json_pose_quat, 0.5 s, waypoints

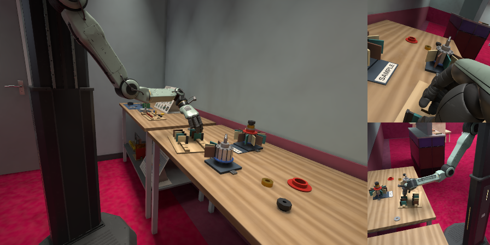R 302 573 77, 29 22 -93, 85 -50 14, 14, tips 19 40 148, 31 73 150, 8 73 150, -13 49 80. Base. Camera 923 -235 372, -66 71 -24, 73 69 6
{"arm": {"position": [0.302, 0.573, 0.077], "rotation": [0.024, -0.847, -0.497, -0.185], "gripper": 0.014, "thumb": [0.019, 0.040, 0.148], "index": [0.031, 0.073, 0.150], "middle": [0.008, 0.073, 0.150], "ring": [-0.013, 0.049, 0.080]}, "base": [0.000, 0.000, 0.000]}

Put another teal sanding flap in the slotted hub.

{"arm": {"position": [0.302, 0.572, 0.053]}}
